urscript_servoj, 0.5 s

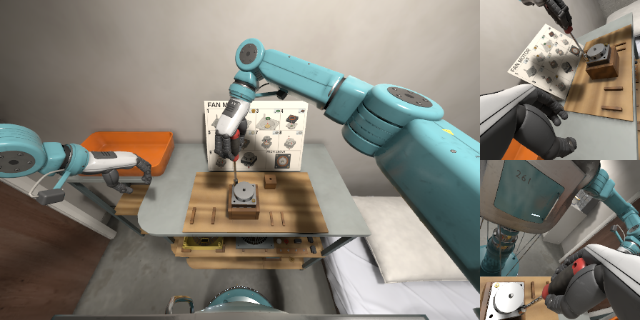R joints 98 4 -82 57 124 -96 -82, 459 18 267, -4 -3 -100, -76 65 1, 18, tips 15 28 123, 23 62 125, 6 61 123. L joints 119 86 -118 130 85 -48 5, 398 287 202, -1 -1 -100, -76 64 0, 31, tips 15 -24 124, 24 -70 125, 6 -70 125. Torso joints 320. Base. Head 0 47. Camera 143 0 575, 68 0 -73, 0 -100 0
servoj([1.7020, 0.0701, -1.4315, 0.9880, 2.1650, -1.6807, -1.4249]) # right
rq_move(207) # right
set_thumb([0.015, 0.028, 0.123]) # right
set_index([0.023, 0.062, 0.125]) # right
set_middle([0.006, 0.061, 0.123]) # right
servoj([2.0738, 1.4958, -2.0570, 2.2721, 1.4811, -0.8336, 0.0935]) # left
rq_move(173) # left
set_thumb([0.015, -0.024, 0.124]) # left
set_index([0.024, -0.070, 0.125]) # left
set_middle([0.006, -0.070, 0.125]) # left
set_torso([0.320])
set_base([0.000, 0.000, 0.0000])
set_head([-0.0003, 0.8228])

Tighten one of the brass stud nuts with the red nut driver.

servoj([1.6784, 0.2328, -1.4307, 1.2596, 2.0945, -1.4051, -1.0314]) # right
rq_move(247) # right
set_thumb([0.017, 0.042, 0.120]) # right
set_index([0.022, 0.054, 0.123]) # right
set_middle([0.006, 0.056, 0.122]) # right
servoj([2.0736, 1.4936, -2.0568, 2.2711, 1.4811, -0.8335, 0.0949]) # left
rq_move(174) # left
set_base([0.000, 0.000, -0.0001])
set_head([0.0019, 0.8241])
